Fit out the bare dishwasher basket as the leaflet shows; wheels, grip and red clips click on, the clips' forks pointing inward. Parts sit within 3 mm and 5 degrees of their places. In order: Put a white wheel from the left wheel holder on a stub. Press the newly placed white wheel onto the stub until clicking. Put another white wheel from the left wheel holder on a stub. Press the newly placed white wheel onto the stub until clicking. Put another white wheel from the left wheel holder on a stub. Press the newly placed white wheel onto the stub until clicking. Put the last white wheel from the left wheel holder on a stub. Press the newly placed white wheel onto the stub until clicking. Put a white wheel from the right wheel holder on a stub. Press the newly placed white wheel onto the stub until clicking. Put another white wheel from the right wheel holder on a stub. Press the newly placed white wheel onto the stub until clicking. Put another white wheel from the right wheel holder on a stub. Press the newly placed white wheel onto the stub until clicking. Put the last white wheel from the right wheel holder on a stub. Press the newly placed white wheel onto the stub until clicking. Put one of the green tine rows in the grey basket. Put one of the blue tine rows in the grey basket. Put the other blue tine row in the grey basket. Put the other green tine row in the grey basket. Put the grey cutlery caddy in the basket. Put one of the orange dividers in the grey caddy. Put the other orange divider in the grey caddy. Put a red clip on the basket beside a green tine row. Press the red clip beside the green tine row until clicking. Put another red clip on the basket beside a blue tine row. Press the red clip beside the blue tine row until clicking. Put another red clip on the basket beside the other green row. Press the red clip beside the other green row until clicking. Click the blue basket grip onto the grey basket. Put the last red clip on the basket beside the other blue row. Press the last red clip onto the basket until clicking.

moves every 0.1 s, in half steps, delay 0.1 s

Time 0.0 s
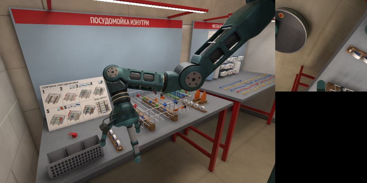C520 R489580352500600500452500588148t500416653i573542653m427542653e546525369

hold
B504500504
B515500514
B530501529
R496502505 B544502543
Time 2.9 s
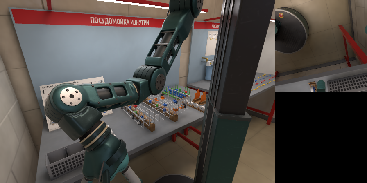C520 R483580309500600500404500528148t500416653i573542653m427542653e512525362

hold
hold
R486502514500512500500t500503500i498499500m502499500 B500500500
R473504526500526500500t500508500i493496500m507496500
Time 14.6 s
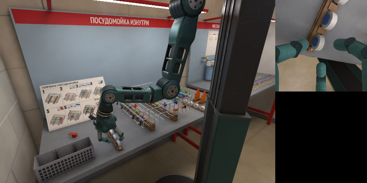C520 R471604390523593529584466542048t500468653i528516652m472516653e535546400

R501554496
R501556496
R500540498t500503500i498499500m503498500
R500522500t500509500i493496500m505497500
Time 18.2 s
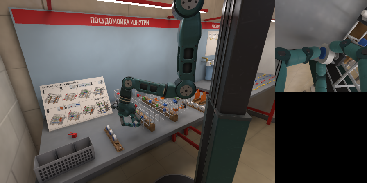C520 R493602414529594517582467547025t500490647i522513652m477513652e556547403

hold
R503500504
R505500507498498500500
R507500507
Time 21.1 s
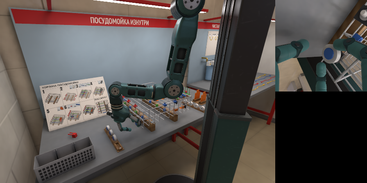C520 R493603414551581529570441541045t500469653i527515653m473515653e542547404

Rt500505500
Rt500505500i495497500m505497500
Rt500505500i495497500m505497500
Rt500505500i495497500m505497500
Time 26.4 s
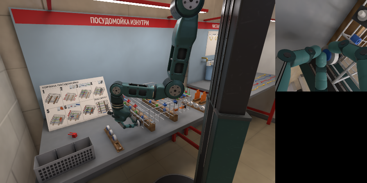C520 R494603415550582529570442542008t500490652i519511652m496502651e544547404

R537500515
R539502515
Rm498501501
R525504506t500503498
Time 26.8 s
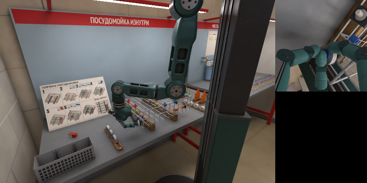C520 R495603416549582529570443542007t500489652i519511651m499501649e546547404

R506504497
R492500489t500501499m496502502
R488494484t500495500i498499501m490505503
R488492486t500489500i498499500m485509502
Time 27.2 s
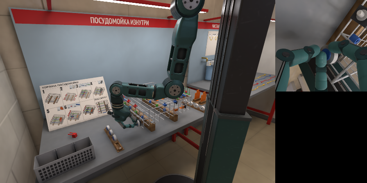C520 R493603415551581529569441541012t500488652i521512653m495503651e542547404

R491494491t500488500i498499500m485509502
Rt500492500i497498499
Rt500497501i499500500m495503501
Rt500500501m499501500
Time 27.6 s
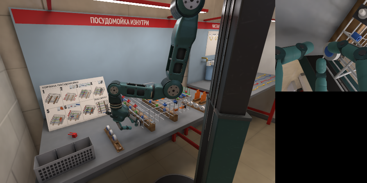C520 R492602413551581529569441541028t500476652i518511652m481511653e541547404

Rt500501500
R500498500
R498482498t500501500
R495466497500500502500t500497500i504502500m497502500
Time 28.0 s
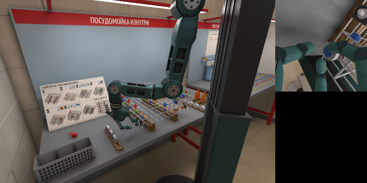C520 R492600414551581529569441541028t500477652i518511652m481511652e541547404

R476466489500500512500t500492500i508505500m493504500
R457476480499498520500t500491500i509505500m492505500
R435496471500498524500
R424514465500498524500
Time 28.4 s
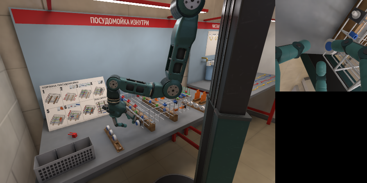C520 R484596410541587529576450542045t500469652i526515652m473515652e539546404

R420528463497500523500
R426532464497500523500
R437530471499500518500
R452524479500498516500
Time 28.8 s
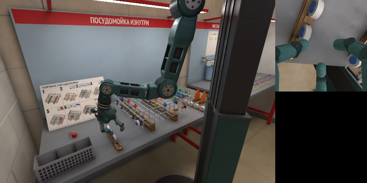C520 R468602403527592529582462542047t500468652i528516652m472516652e532545402

R474512488
R491504495499500504500
hold
hold
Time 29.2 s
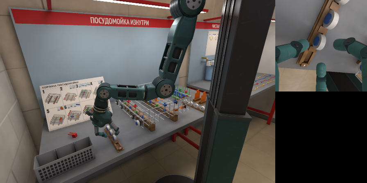C520 R464604401523593529584466543047t500468652i528516652m472516652e531545401

hold
R500526502
R502552500
R502556500
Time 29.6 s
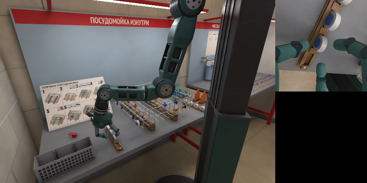C520 R464609401524593528584466543047t500468652i528516652m472516652e531545401

R500540500t500503500i498499500m502499500
R498522500t500505500i493496500m507496500
R500510500t500505500i494497500m509495500
Rt500505500m504498500
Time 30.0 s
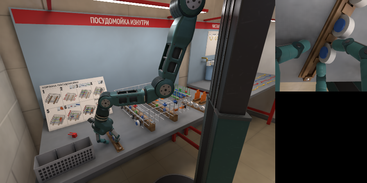C520 R464615401524593528584466543039t500472652i524514653m475514653e530544401

Rt500505500i501500500m501500500
Rt500501500i498499499m503498499
Rt500503498i493496497m507496497
Rt500506497i487492495m513492495
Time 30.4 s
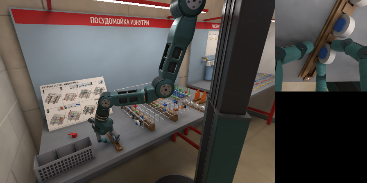C520 R464615401524593528584466543036t500476652i524514652m476514653e530545401

Rt500511495i482490492m518489492
hold
Rt500505498
R500496500
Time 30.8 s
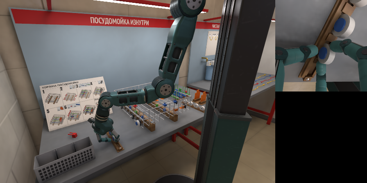C520 R464615401523593528584466543027t500486647i522513652m478513652e530545401

R500490500
R500480500
R500472500
R500468500
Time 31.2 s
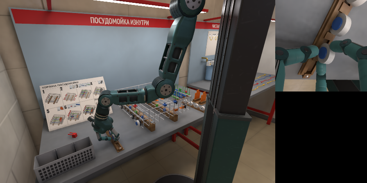C520 R464611401523593528584466543027t500487648i522513652m478513652e531545401

R500470500
R500482500
hold
hold
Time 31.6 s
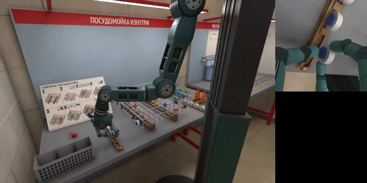C520 R464607401523593528584466543027t500487648i522513652m478513652e531545401

hold
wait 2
R518492528496500499500
R535484558493500495500
R548482578491498493500
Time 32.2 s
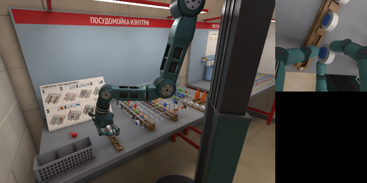C520 R468606406525593526583466544027t500487648i522513652m478513652e534546403

R551484584491498493500
R551488588491500493500
R547490586493500493500
R538494577493500495500
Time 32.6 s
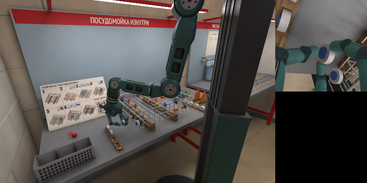C520 R478603424528594520581466547027t500487648i522513652m478513652e540547407

R529496560495500495500
R517498534
R506498511
hold
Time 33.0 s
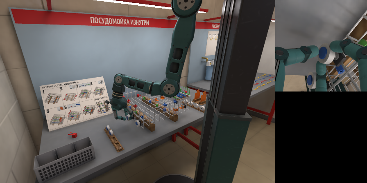C520 R482602433530594517581465548027t500487648i522513652m478513652e541547408

hold
R500500500
hold
hold
R502500502498500502500
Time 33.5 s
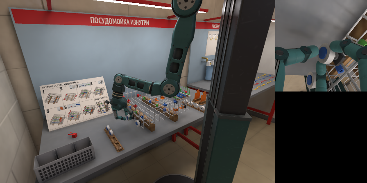C520 R482602433531594518581465547027t500487648i522513652m478513652e541547408

R505500503
R507500503
R507500503
R507500503
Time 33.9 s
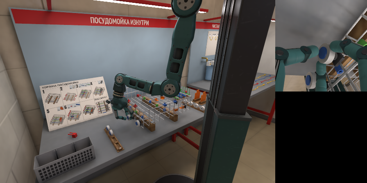C520 R483602433530594517581466548027t500487648i522513652m478513652e542547408

R507500505
R507500505
R507500503
hold
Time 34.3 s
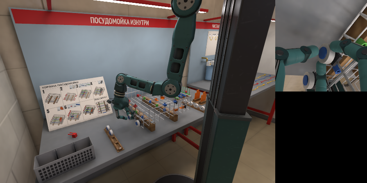C520 R485602434530594517581466548027t500487648i522513652m478513652e543547408

hold
hold
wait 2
R500502502508500487500
R500506502516500471500t500499501
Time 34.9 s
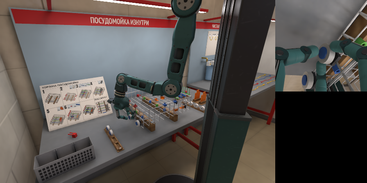C520 R485602434530594518581465548027t500487648i522513652m478513652e542547408

R498508500519500467500t500495502i489493495m511493495
R498506498518500469500t500488504i498499499m502499499
R500504500511500480500t500484504i504502500m496502500
R500502500t500487503i505503500m495503500
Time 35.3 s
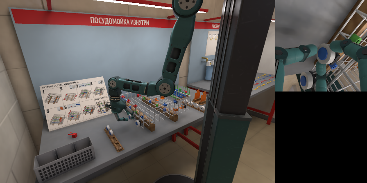C520 R485603434550581529570442541033t500479650i523513652m477513652e532545409

R493500495i505503500
R486500490i503502500
R484500488i501500500
R487500492
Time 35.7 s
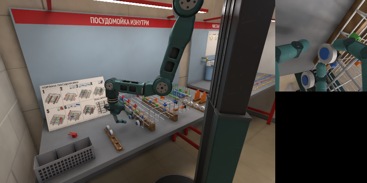C520 R484603433551581529569441541047t500469653i528516652m472516652e530545409

R491500495
Rm501500500
hold
Rt500503500i498499500m502499500
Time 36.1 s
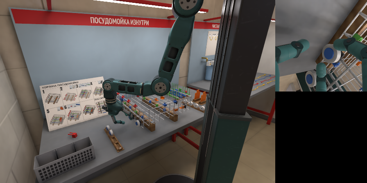C520 R482603432551581529569441541047t500469653i528516652m472516652e530544409

Rt500505500i496498500m504498500
Rt500505500
Rt500505500i496498500m504498500
Rt500505500i496498500m504498500
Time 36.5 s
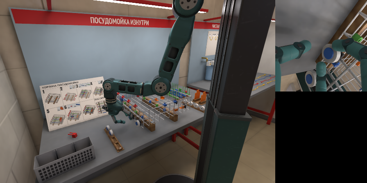C520 R482603432551581529570441541039t500474653i525514652m476514652e530544409

Rt500505500i496498500m504498500
Rt500505500i496498500m504498500
Rt500505500i501500500m504498500
Rt500505500m504498500
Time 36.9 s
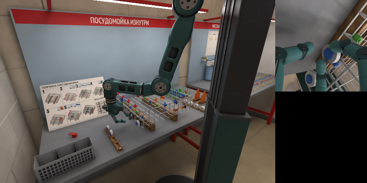C520 R482603432551581529570441541029t500480653i522513653m480512652e530544409

Rt500505500m504498500
Rt500505500m504498500
Rt500505500m504498500
Rt500505500m504498500
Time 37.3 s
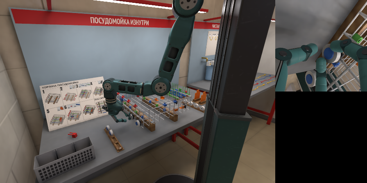C520 R482603432551581529570441541023t500486653i523513652m484509652e530544409

Rt500505500m504498500
Rt500505500m504498500
Rt500505500m504498500
Rt500504500m504498500
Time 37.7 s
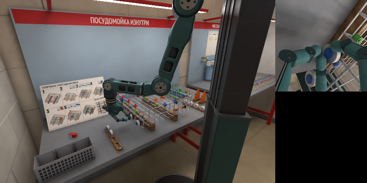C520 R482603432551581529570441541015t500492653i523513652m488507652e530544409

Rt500503500m504498500
Rm504497500
Rm505497500
Rt500502499i499500500m502499499
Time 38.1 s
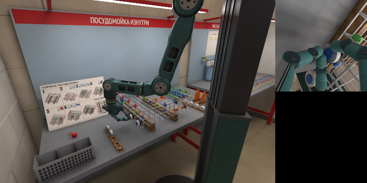C520 R482603432551581529570441541012t500494653i523513652m491505653e530544409

Rt500505497i495497498m506497496
Rt500502499i498499500m505497498
Ri501500500m503498499
Rt500504498i496498499m506497497
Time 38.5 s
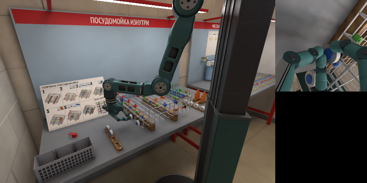C520 R482603432551581529570441541010t500495653i522513652m492505653e530544409

hold
hold
hold
hold
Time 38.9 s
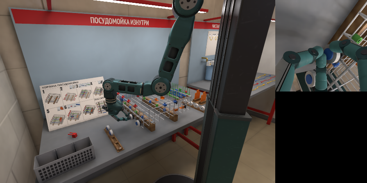C520 R482603432551581529570441541009t500495653i521512652m492505653e530544409

hold
Rm505497497
Rt500503498
hold
Rm505497497
hold
Rm504498497
Rt500503498
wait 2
Rt500502499
Rm504498498
hold
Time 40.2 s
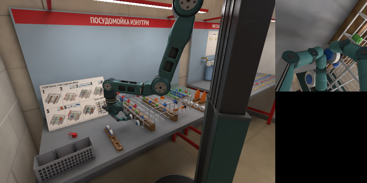C520 R482603432551581529569441541010t500494651i521512652m492505652e530544409

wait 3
Rt500502498
Rm503498498
hold
Rt500502499
hold
R502500500
R508500503t500502499
R517500508
R522500511
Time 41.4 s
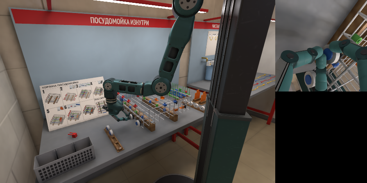C520 R483603433550581529570442541010t500494651i521512652m492504651e531545409

R530500514m502499499
R537502517t500502499
R541502520
R541504520t500502498m499501501
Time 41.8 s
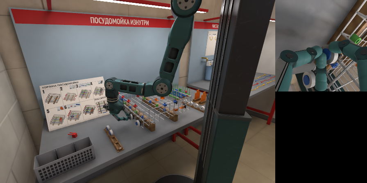C520 R484603434549582529571443542008t500493652i520512652m495503650e533545409

R537504517
R519504507t500502498
R502502498t500502499m498501501
R493496491t500497500m494503502
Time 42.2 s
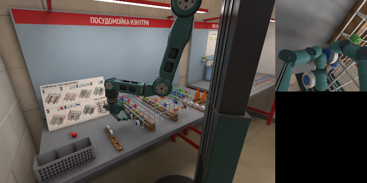C520 R483603434551581529570441541009t500492651i520512652m494504650e531545409

R488492488t500487501i498499501m487507503
R488492490t500482501m484509503
R493496491m488507501
R495500497t500493500m494503500
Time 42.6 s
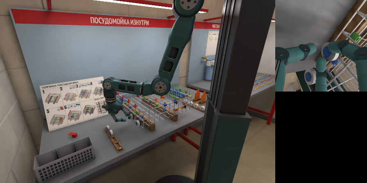C520 R482602432551581529570441541029t500476652i519511653m480512653e529544409

Rt500499500
Rt500502500m501499500
hold
Rt500502500m502499500
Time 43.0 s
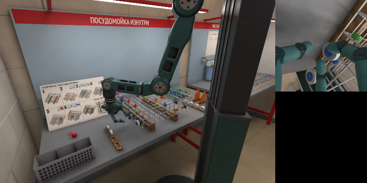C520 R482602432551581529570441541030t500476652i518511653m479512653e529544409

R500490500
R500472500
R491464491501500506500t500493500i506504500m495503500
R470470476500498516500t500490500i510505500m492505500
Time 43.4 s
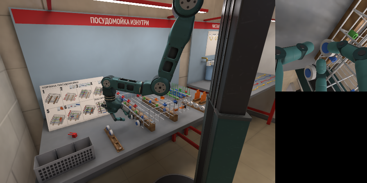C520 R481597431550582529571442541030t500476652i519511653m480512653e529544409

R452486461499498522500
R440506448498498525500t500496500
R433522443498498525500
R433530443498500525500
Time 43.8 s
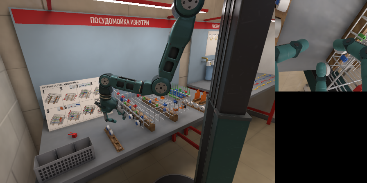C520 R469598421535589529579455543048t500468652i528516653m472516653e528544406

R440530450499500520500
R454528460498498516500
R470520472498498512500
hold
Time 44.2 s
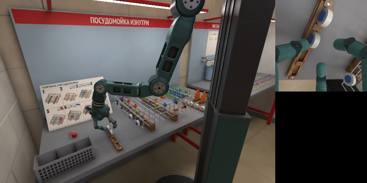C520 R458604413524593529583465543048t500468652i528516653m472516653e525543404

R497502496
hold
R500500502
hold
hold
